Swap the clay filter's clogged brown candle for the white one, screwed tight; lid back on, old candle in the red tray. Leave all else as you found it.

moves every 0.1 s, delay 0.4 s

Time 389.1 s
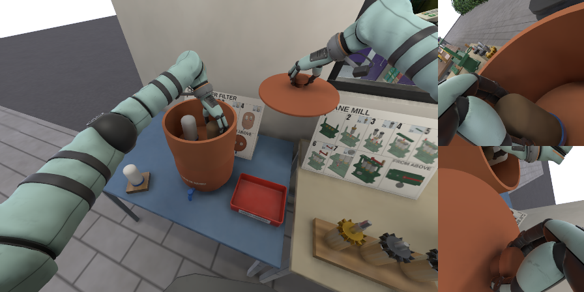C547 R566559375512590542404500528023t512520604i518556605m503554605e599537283 L495590355499600500420499560044t510488604i517431605m503433605e440557311 E508538

Rt502520494 L500498496500446499500t505485498i500510499m500505499
L500498496501446499500t504489499i499507500m500504500e494489499
L501498497501446499500t504492499i500506499m500503499
L502498497501445499500t504493500i500505500
L502498497500445499500t504488499i500507499m500504499
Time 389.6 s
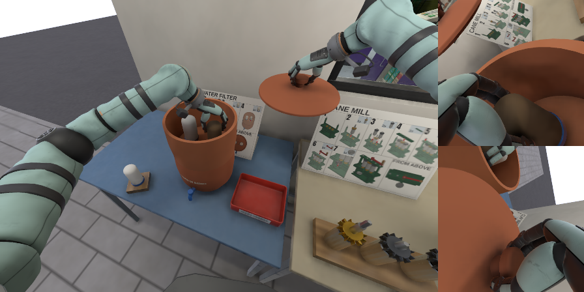C547 R566559375512590542404500528023t512520604i518556605m503554605e599537283 L495590356498600500407498464044t511488605i518431605m504433605e416561306 E508538

L501498498501446500500t504482497i499511499m500506499
L502498498501446501500t505473494i499517497m500509498
L502498498501445501500t505471493i499518497m500509498e548468507
L501498499501446501500t505472493i500517497
L501498499501452501500t505475495i500516498
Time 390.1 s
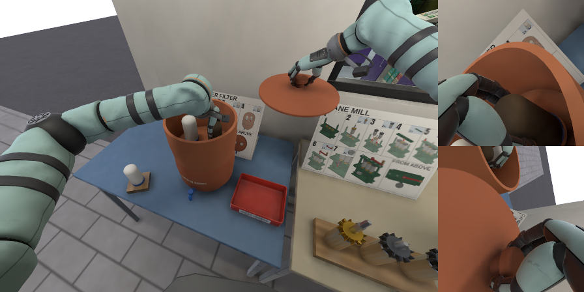C547 R566559375513590542404500528022t513520604i518556605m503554605e599537284 L495590355500600499484499401045t512490605i518431605m503432605e420552308 E508538

L501499498500459501500t505477496i500514499m501507499e551462492
L500499499500464501500t504484497i500510499m501505499e557451483
L500497500502477500500t501495500i500504500m500502500
Lt499501500i499500500m499500500e515493495
Lt500502500i500499500m499500500
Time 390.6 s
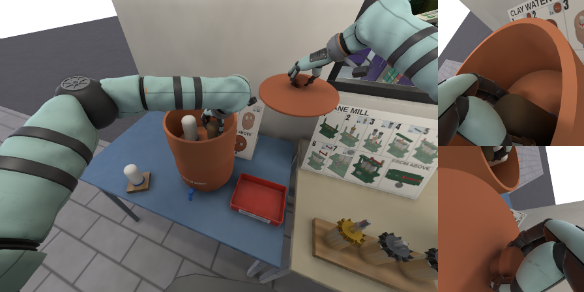C547 R566559376512590542404500528022t513520604i518556605m503554605e598537284 L495591356500600499574500432044t511488604i517431605m503433605e443537311 E508538

L498498500t501502500i500499500m500499500
Lt501502500i500498500m501498500
Lt501506500i500495500m501494500
L499497498500504500500t502506500i500496500
L498498498500523500500t501504500i501498500m500497500
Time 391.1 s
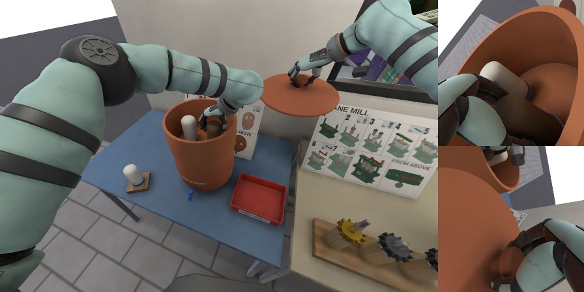C547 R566559376512590542404500528022t513520604i518556605m503554605e598537284 L495590355500600500592500461047t511490604i517429605m502431605e458522306 E508538

L498499498500543500500t501501500
L498498498500552500500
L498498498500554499500i500501500
L498498498499554499500t500499500m501500500
L498498498499554500500
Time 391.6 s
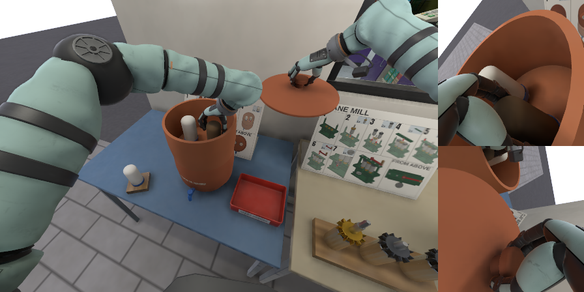C547 R566560375512590542404500528022t513520604i518556605m503554605e598537284 L495591356499600500585501447058t512496604i517425605m503426605e453522306 E508538

L499498498500554499500
L499498499500554499500
L498499499499554499500
L498499499499554499500
L499498499500554498500
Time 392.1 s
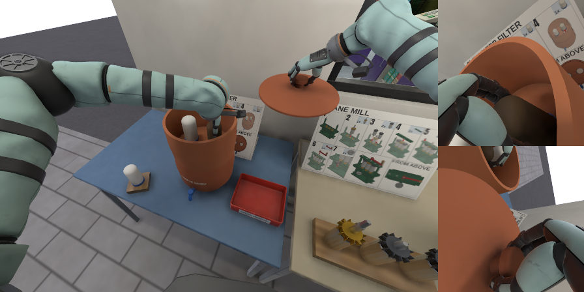C547 R566560375512590542404500528022t513520604i518556605m503554605e599537284 L495590355498600499500499400057t512496604i518426605m504426605e426529308 E508538

L499498500499553498500
L500499499499553499500
L500499498499554499500
L501498498499555499500
L501498497499551499500t500497500i500503500m500503500
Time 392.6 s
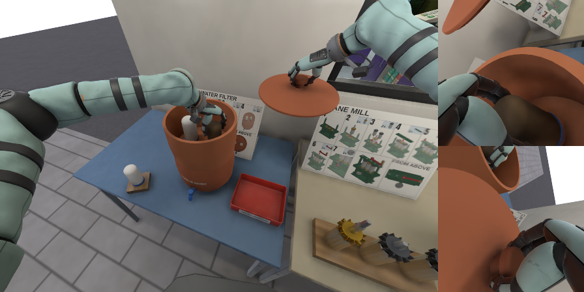C547 R566559375512590542404500528022t513520604i518556605m503554605e599537284 L495590355498600500414498450057t512496604i518426605m504426605e413542305 E508538

L501498497499531500500t500495500i500505500m500505500e542506506
L500498497500511501500t500495500i500505500
Lt500495500i500505500m500505500e511506501
L498498497500496500500t500495500i500501500m500504500
L499499497500477500500t501492500i500505500
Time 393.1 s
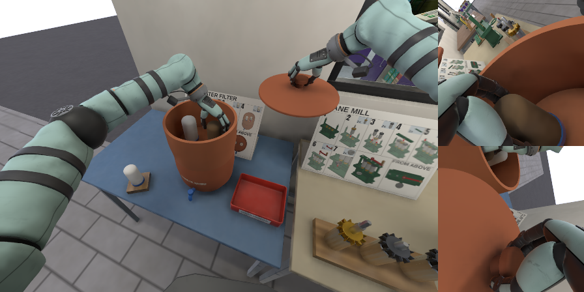C547 R566560375513590542404500528022t513520604i518556605m503554605e599537284 L495590356500600500411500547056t512495604i518427605m504426605e431551311 E508538

L499498498500456501500t503475496i500516498m500507498
L498498498500447500500t505461488i499526494m500512497
L498498497501446499500t505459486i499527493m500513496
Rt502520495i499481493 L499498497501446499500t505461487m500514497
L500498497501445499500t504467490i499523495m500512497
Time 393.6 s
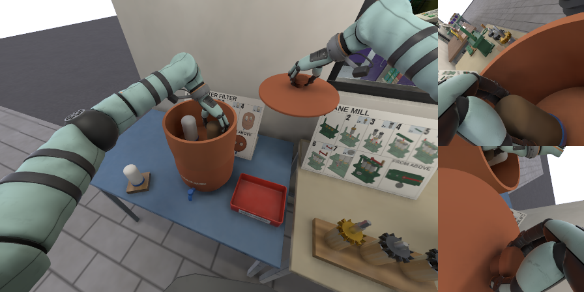C547 R566560375512590542404500528022t513520604i518556605m503554605e598537284 L495590356499600500409499542047t512491604i518431605m504432606e430554311 E508538

L500498497501446499500t504473493i499519496m500510498
L501498497501446499500t504481497i499514498m501507499
L501498498500445499500t504486498i499511499m501505499
L500498498501445499500t504489499i499508499m501504499
L501498498501445500500t503491499i499506499m500503499
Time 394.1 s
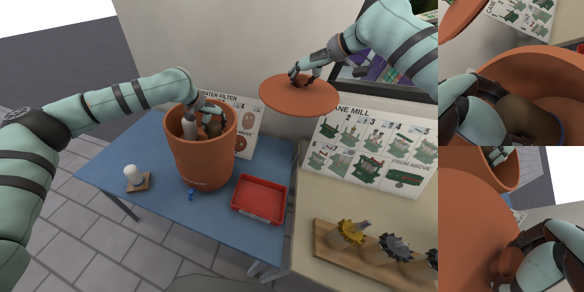C547 R566559375512590542404500528022t513520604i518556605m503554605e599537284 L495590356498600500417498444043t511488605i518432605m503433605e413548306 E508538

L501498498501446501500t503492500m500503500
L501498498501446501500t503487498i500509499m500504499e555477504
L500497498501446501500t503480497i500514499m500507499
L500497499501448501500t504471494i500519497m501509498
L500498499501452501500t503474494i499517497e557485492
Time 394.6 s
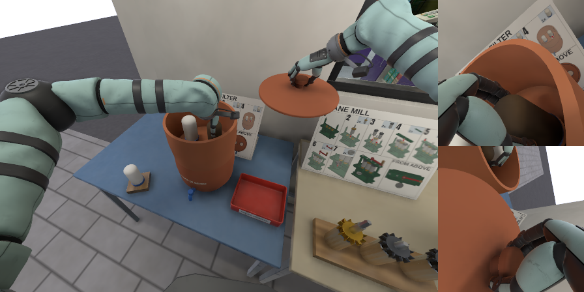C547 R566559375513590542404500528023t514519604i518555605m503554605e599537284 L495590356500600499507499400045t512490604i518432605m503433605e425536309 E508538

L500497499501467501500t502488499i499507499m500504499e545486490
L500497499501486501500t501501500i500499500m500499500
Lt501502500i500499500m500499500
L498497499501500500500t502503500i500499500m500499500
L498497499500516500500t502503500i500498500m500498500
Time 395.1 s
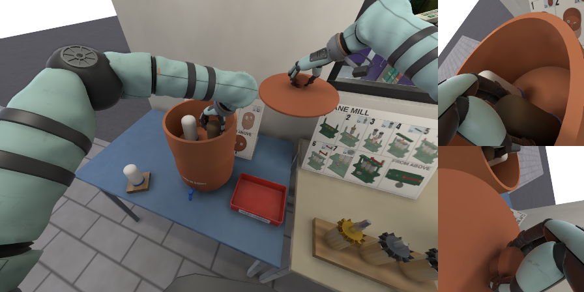C547 R566559375512590542404500528023t514519604i518555605m503554605e598537284 L495590355500600499587500450044t511489604i518432605m503433605e453524308 E508538

L499498498500539500500t501504500i500496500m500496500
L499498498500551500500t501504500m500495500
L498498498500553499500
L497498498499554499500t501501500
L498499498500554499500
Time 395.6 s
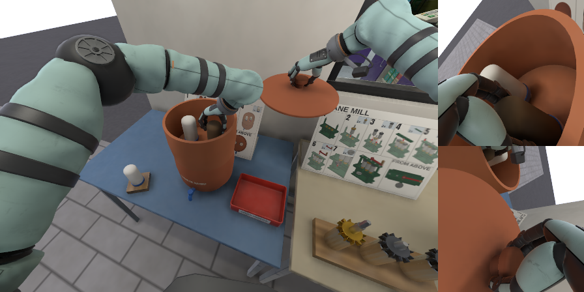C547 R566560375512590542404500528023t514519604i518555605m503554605e598537284 L495590356499600500591501458049t511492604i518430605m503431605e455522306 E508538

L499499498500554499500
L498499498500554500500
L498498499500554499500
L498498499499554499500
L498498499499554499500
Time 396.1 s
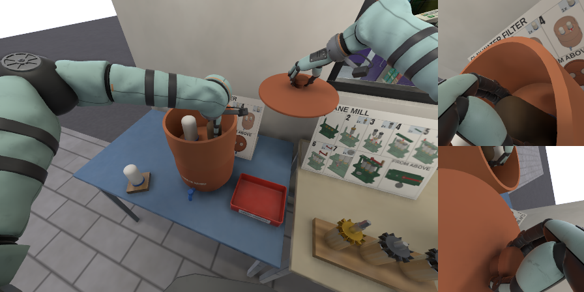C547 R566559375512590542404500528023t514519604i518555605m503554605e599537284 L495590355499600500506500400057t513496604i518426605m503426605e427529308 E508538

L499499500499554499500
L500499500499554499500
L500499498499554499500
L500498497499554499500
L501498498499553499500t500498500i500501500m501501500
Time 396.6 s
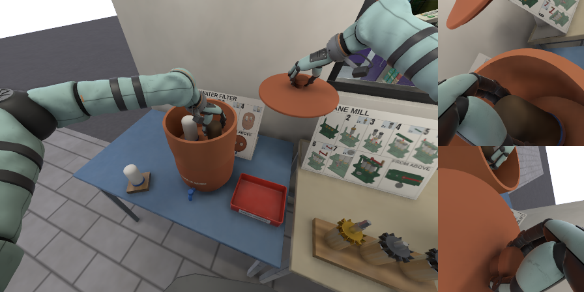C547 R566559375512590542404500528023t514519604i518555605m503554605e599537284 L495590355498600500417498444057t513496604i518426605m503426605e413541305 E508538

L501498497499537500500t500494500i500505500m501505500e549507509
L501498496499516500500
Lt500494500i500505500m500505500
L498498497t499500500i500505500m500505500e507505500
L498498498500483501500t500489499i500507499m500503499
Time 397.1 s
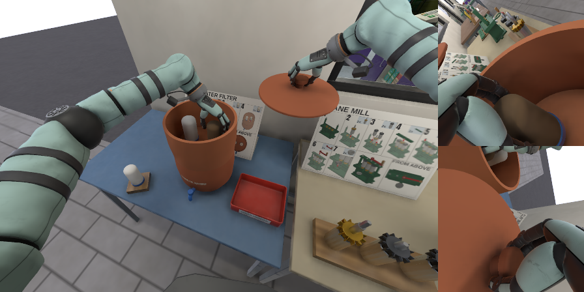C547 R566560375513590542404500528023t514519604i518555605m503554605e599537284 L495590356499600501406499533057t513496604i518426605m503426605e430551311 E508538

L499498498501461501500t502473494i499517497m500508498
Rt500521494 L498498498501449500500t505458487i499526494m500512497
L498498498501446499500
L499498497500445499500t505462488m500512497
L499498497500445499500t504468491i499522496m500510498
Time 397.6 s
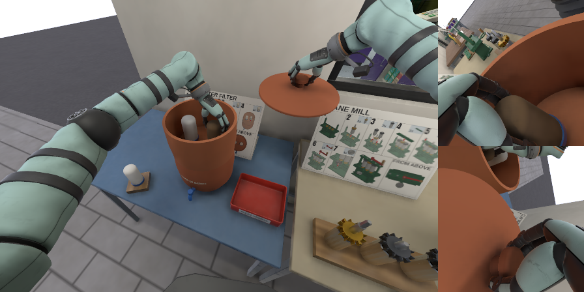C547 R566559375512590542404500528023t514519604i518555605m503554605e599537283 L495590355499600500411500546047t512491604i518432605m504432605e432554311 E508538

L500498498501446499500t504476495i499517497m500508499
L500498497501446499500t504482497i499513498m500506499
L500498497500445499500t504487498i499509499m500504499
L500498498500445500500t503491499i499508499m500503499
L501498498501446500500t503493500i499506500m501502500
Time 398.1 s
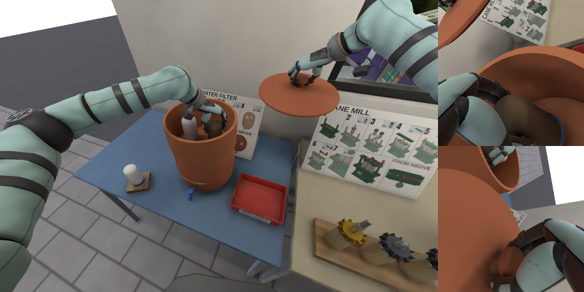C547 R566559375512590542404500528022t513520604i518555605m503554605e599537284 L495590356498600500409498458043t511488604i518432605m503432605e413549306 E508538

L501498498501446501500t502490499i500508499m501503500
L500498498501445501500t503483498i500512499m501505500e555475505
L500498498501445501500t503475495i500517497m500508498
L500498499501447501500t504471493i499520496m500510498
L500498499501450501500t504472494i499519497m500509498e557487494
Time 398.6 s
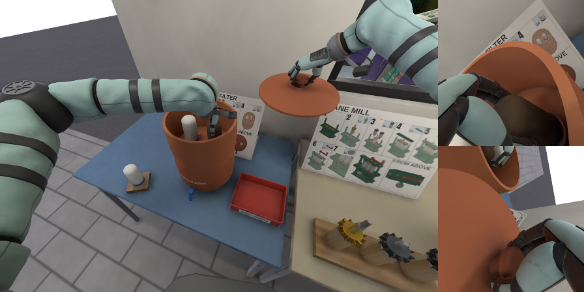C547 R566559375512590542404500528022t513520604i518555605m503554605e599537284 L495589355500600499500499400046t512490604i517431605m503432605e423537308 E508538

L500498499501461501500t503484498i499510499m500505499e550484489
L499497499501481501500t501499500i500501500m501500500
Lt501501500i500499500m500499500
L498498499501499500500t501502500i501499500m500499500
Lt501502500i500498500m500498500
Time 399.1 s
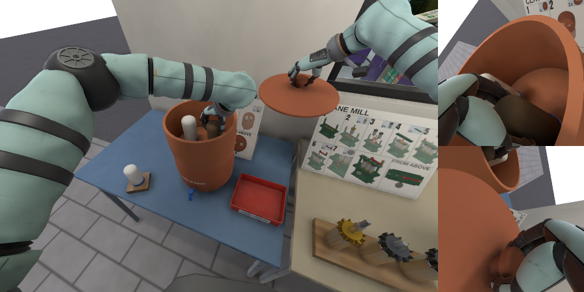C547 R566559375512590542404500528022t513520604i518555605m503554605e598537284 L495590356500600499584500446044t512489604i518432605m503433605e451525308 E508538

Lt501503500i500498500m500497500
Rt502520495 Lt501505500i500496500m500495500
Lt501504500
hold
L497498498
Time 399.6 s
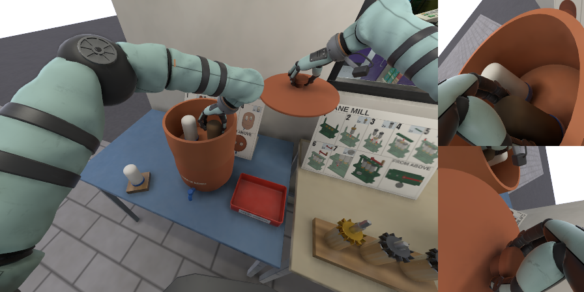C547 R566559375512590542404500528022t513520604i518555605m503554605e599537284 L495589355500600500592500461049t511492604i518430605m503430605e458522306 E508538

hold
hold
hold
L498498498500523500500
L498498498499546500500
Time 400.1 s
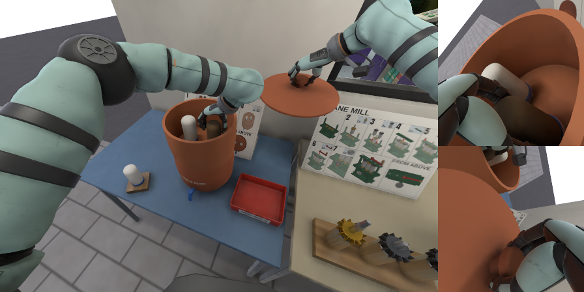C547 R566559375512590542404500528023t513519604i518555605m503554605e598537284 L495589355499600500592501461057t513496604i518426605m503426605e457522306 E508538

L498498498499553499500
L498498498500554499500
L498498498500554499500
L499498498500554499500
L499498499500554499500
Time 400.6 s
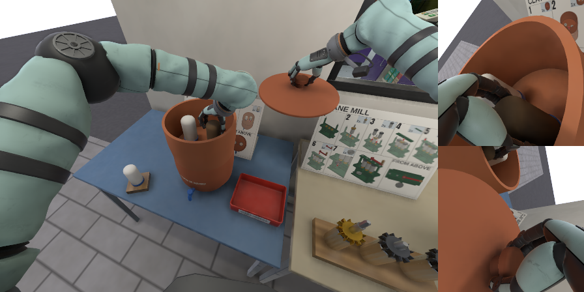C547 R566560375512590542404500528023t513519604i518555605m503554605e598537284 L494589355499600500574501432057t513496604i518426605m503426605e448522307 E508538

L499498499500554499500
L498498498500554499500
L498499498500554499500
L499499499499554499500
L500498500499554499500
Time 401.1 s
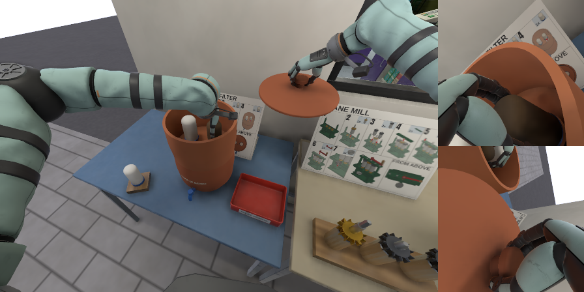C547 R566559375512590542404500528023t513519604i518555605m503554605e599537284 L495589355499600499479499402057t513496604i518426605m503426605e420532307 E508538

L500498500499554499500
L500498499499554499500
L501498498499554499500
L501498497499550499500t500496500i500503500m500503500
L500498496499531500500t500494500i500505500m500505500e541507506
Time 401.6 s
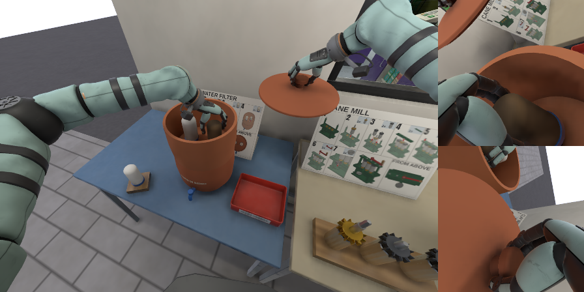C547 R566559375513590542404500528023t513519604i518555605m503554605e599537284 L495589355498600500405498468058t513496604i518426605m503426605e414545306 E508538

L500498496500511501500i500505500e521507502
L499499497t500495500i500505500m500505500e511505501
L498498498500496500500t500499500i500501500m500502500e503504500
L498498498500477500500t501485498i499510499m500505499
L498498498500457500500t503469493i499521497m500510498
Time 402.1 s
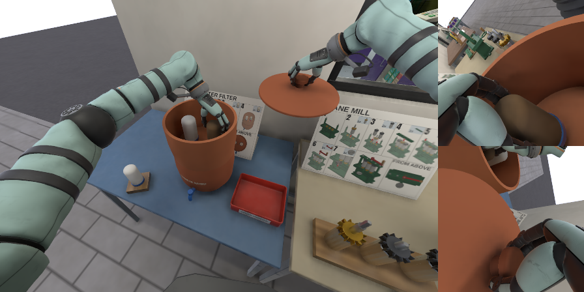C547 R566559375512590542404500528023t513519604i518555605m503554605e598537283 L494589355500600500415500553053t513493604i518428605m503428605e433552311 E508538

L498498498501448500500t504458485i499529493m500514496
L498498498501445499500t504462487i499527494m501513497
L499498498501445499500t503464488m501514497
L499498498500446499500t503470492i498522496m501512498
L499498498500446499500t502476494i498518497m500509498
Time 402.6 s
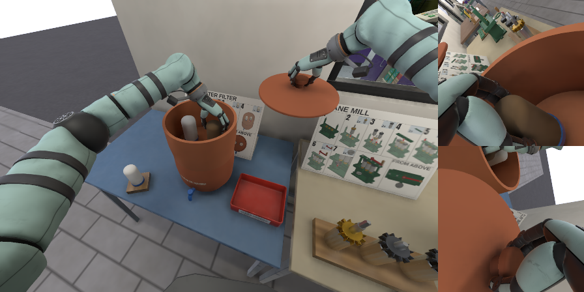C547 R566560375512590542404500528023t513519604i518555605m503554605e598537284 L495589355499600500403499524045t513489604i518431605m503432605e425555309 E508538

L499498498501446499500t502483497i498513498m500507499
L499498498501446500500t501488498i499510499m500505499
L499498499501446500500t501491499i499508499m501504499
L499498499501445500500t500493500i499507500m501503500
L499498498501445500500t500490499i499508499
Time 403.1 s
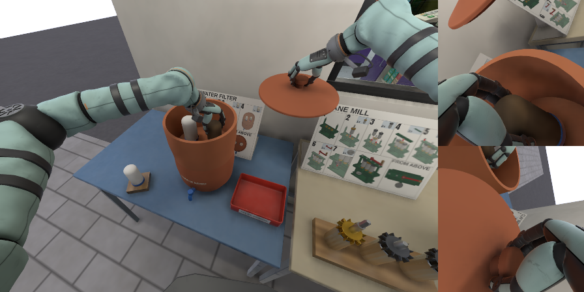C547 R566560375512590542404500528023t513519604i518555605m503554605e599537284 L495589356499600499431499428044t513488604i519431605m503432605e412546306 E508538

L499498498501446501500t500484498i499511499m500504499e554472503
L499498498500447501500t501475495i499516497m500507498
L499498498500449501500t502471493i499518497m500509498
L498499498500452501500t502474494i499516497m500507498e555486492
L498498498501467501500t501488499i499507500m500503500e543486490
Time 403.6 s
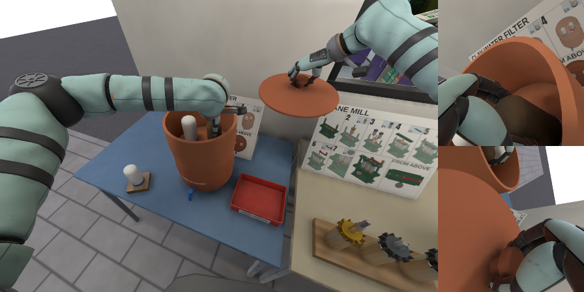C547 R566560375512590542404500528023t513519604i518555605m503554605e598537284 L495589356500600500527500404046t513490605i518431605m504432605e429534310 E508538

L498497499501487500500t500501500i500499500m500499500
Lt501502500i500499500m500499500
Lt501502500i500498500m500498500
L498498498500517501500t501502500i500498500m500498500
L499499498500539500500t501503500i500496500m500496500
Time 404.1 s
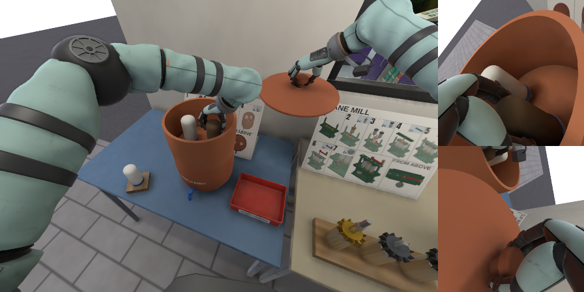C547 R566559375512590542404500528023t513519604i518555605m503554605e598537284 L494589355500600499590500456044t512489604i519432605m503433605e456522306 E508538

L499498498500551499500t500503500i499496500m500495500
L498497498500554499500
L498498498500554500500t500501500
L499498498500554499500
L499498498500554499500
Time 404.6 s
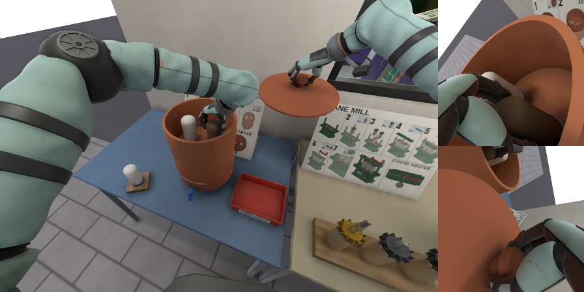C547 R566559375512590542404500528023t513519604i518555605m503554605e598537284 L494589355499600500583501445051t513493604i519430605m503430605e449521307 E508538

L498498498500554499500
L498498499499554499500
L499498499500554499500
L499498499500554499500
L499498500499554499500
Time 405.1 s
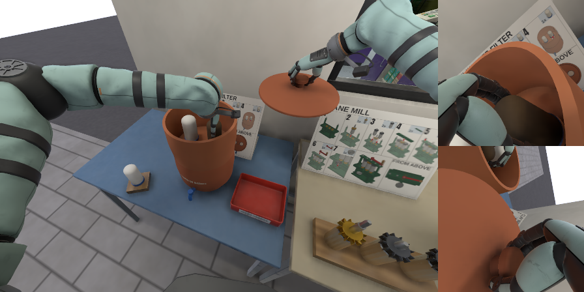C547 R566559375512590542404500528023t513519604i518555605m503554605e599537284 L495589355499600500486500401057t513496604i518426605m503426605e422531307 E508538

L499498500499554498500
L500498498499554498500
L500498498499555499500
L501497498500554499500t500498500i500501500m500501500
L501498497500538499500t500494500i500505500m500505500e547506508
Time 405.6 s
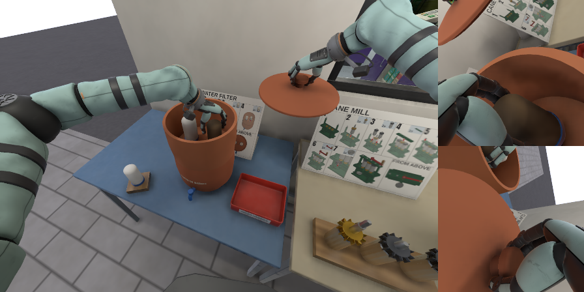C547 R566559375512590542404500528023t513519604i518555605m503554605e599537284 L495589355497600500408498462057t513496604i518426605m503426605e413544306 E508538

L500498497500516500500
Lt500495500i500505500m500505500e513505501
L498498497500499501500t500495500i500500499m500505500
L498499497500483501500t501489499i500507499m500503499
L498498498500461501500t502473494i500518497m500508498
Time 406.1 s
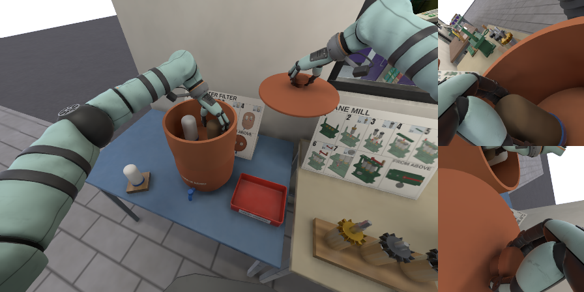C547 R566559375512590542404500528023t513519604i518555605m503554605e598537283 L495589356501600500415500552054t513494604i518427605m503427605e433552311 E508538

L498498498501449500500t505459486i499527494m501513496
L498498497501446499500
L499497497501446499500t505462487i499527494m501514497
L499497498501446499500t504468491i499524496m500512498e481484493
L500498498501446499500t504474494i499519498m500510499
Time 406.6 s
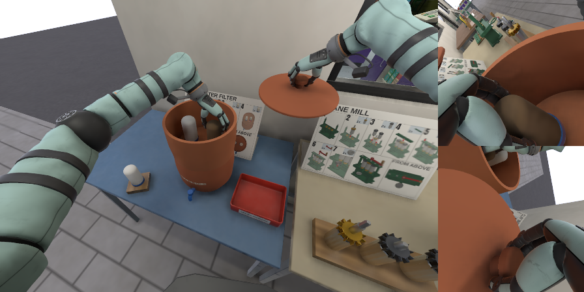C547 R566560375512590542404500528023t513519604i518555605m503554605e598537284 L495589356498600500407499538046t512490604i518430605m503431605e426554310 E508538

L500498498501446499500t503481496i498514498m500507499
L499498498501445499500t503486498i499511499m500505499
L500498498501445499500t502490499i499508499m501504499
L500498499501445500500t501493500i499507500m501503500
L500498499501446500500
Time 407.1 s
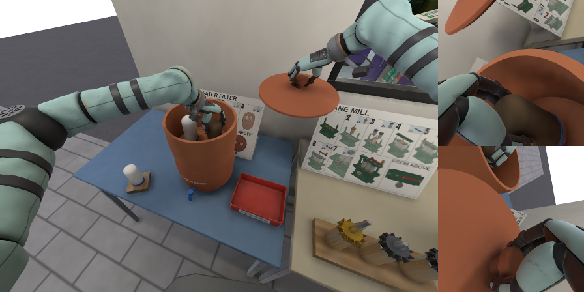C547 R566559375512590542404500528023t513519604i518555605m503554605e599537284 L495589356498600500426498433044t512488604i519431605m503432605e412546306 E508538

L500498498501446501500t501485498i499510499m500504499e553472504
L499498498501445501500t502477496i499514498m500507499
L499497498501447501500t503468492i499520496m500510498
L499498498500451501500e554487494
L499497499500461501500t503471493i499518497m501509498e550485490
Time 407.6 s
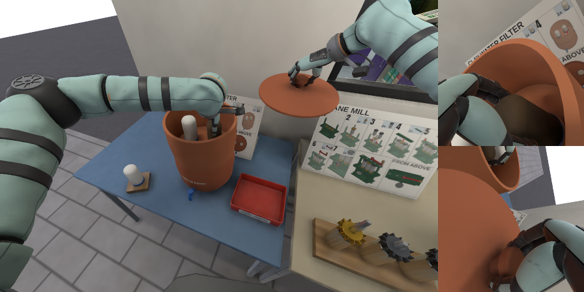C547 R566559375512590542404500528023t513519604i518555605m503554605e599537284 L495589356500600499521499402046t513490605i518431605m504432605e428535309 E508538

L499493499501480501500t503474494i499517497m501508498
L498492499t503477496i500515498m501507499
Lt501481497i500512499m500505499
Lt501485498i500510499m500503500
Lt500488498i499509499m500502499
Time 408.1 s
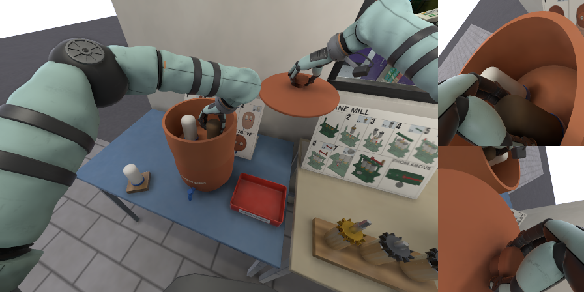C547 R566559375512590542404500528023t513519604i518555605m503554605e598537284 L495589355500600499590500457044t512489605i518432605m503433605e455522306 E508538

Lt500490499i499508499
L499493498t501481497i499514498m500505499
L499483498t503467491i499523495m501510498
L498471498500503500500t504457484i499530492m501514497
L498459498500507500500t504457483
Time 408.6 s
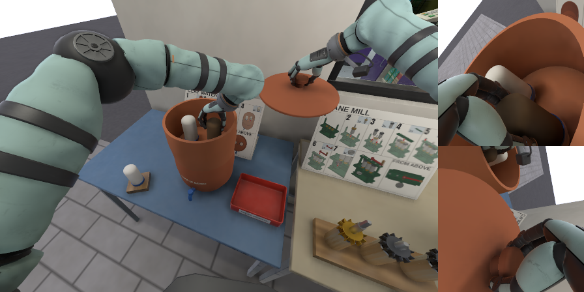C547 R566559375512590542404500528023t513519604i518555605m503554605e599537284 L495587355499600500592501462044t513489605i518431606m503433605e458521305 E508538

L499451497501510499500t504457483i499531491m501514496
L500448497501511499500
L505450494500512500500
L518457487500514499500
L529470480500515498500
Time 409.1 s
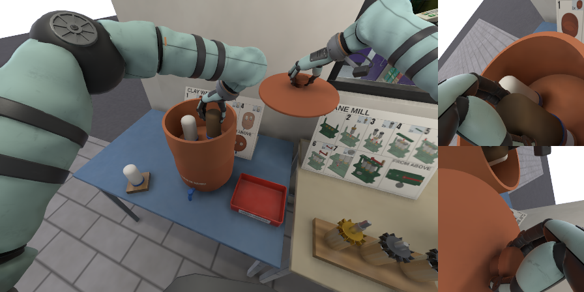C547 R566559375512590542404500528023t513519604i518555605m503554605e598537283 L495576355499600500590501457042t513488605i518431605m503434605e456515303 E508538

L538485474500514497500
L542496472501513497500
L543502472501512496500
L541507472501513495500e517510502
L538515473501513494500
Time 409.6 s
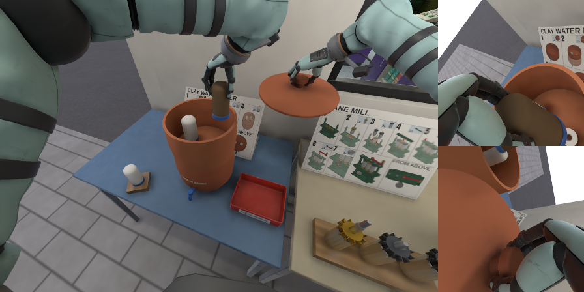C547 R566559375512590542404500528023t513519604i518555605m503554605e599537284 L503553351501600500576499436042t513487605i518431605m503434605e455504297 E508538

L535524476501513492500
L531531479502513491500
L526538481502513491500
L521542484502512490500
L517545487502511489500
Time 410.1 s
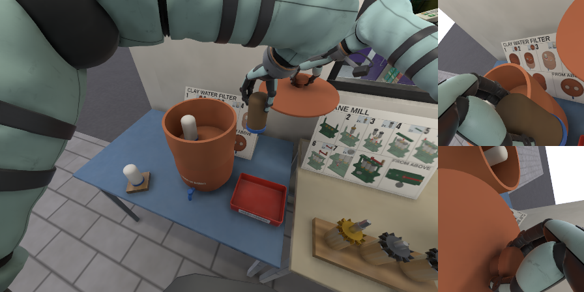C547 R566559375512590542404500528023t513519604i518555605m503554605e598537284 L527557336509600501558495419042t513487605i518431605m503434605e464505296 E508538

L513547489503511490500
L510549490504512490500
L507550492504512489500
L504551493504512489500
L501552495505512490500
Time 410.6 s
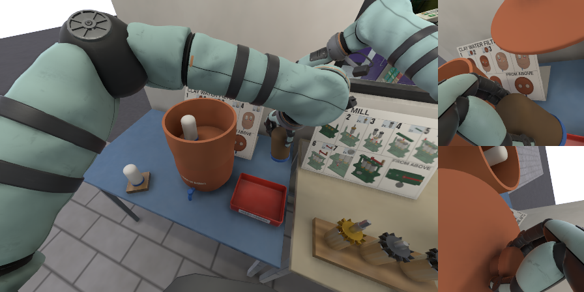C547 R566559375512590542404500528023t513519604i518555605m503554605e598537284 L542579327525597500536491407042t512487605i518431605m504434605e466518302 E508538

L499550496505511490500
L497547496504511490500e479562505
L496540497504509491500e475566501
L496530498503506493500e480553496
L497519498502504496500e488534495
